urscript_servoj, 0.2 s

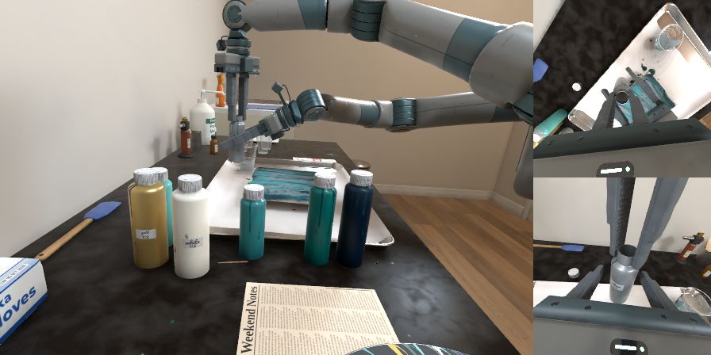R joints 77 -9 -80 70 -152 50 53, 765 327 145, 68 56 -47, 63 -77 0, 86. L joints 114 -18 115 61 63 87 -30, 750 314 223, 0 0 -100, 11 -99 0, 29. Torso joints 579. Camera 36 850 325, 70 -65 -30, -67 -74 5
servoj([1.3386, -0.1634, -1.4041, 1.2167, -2.6494, 0.8694, 0.9240]) # right
rq_move(83) # right
servoj([1.9824, -0.3155, 2.0046, 1.0602, 1.0912, 1.5185, -0.5311]) # left
rq_move(198) # left
set_torso([0.579])

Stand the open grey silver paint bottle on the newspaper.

servoj([1.3384, -0.1551, -1.4052, 1.2363, -2.6530, 0.8794, 0.9318]) # right
servoj([1.9828, -0.3147, 2.0043, 1.0589, 1.0906, 1.5198, -0.5307]) # left
rq_move(210) # left
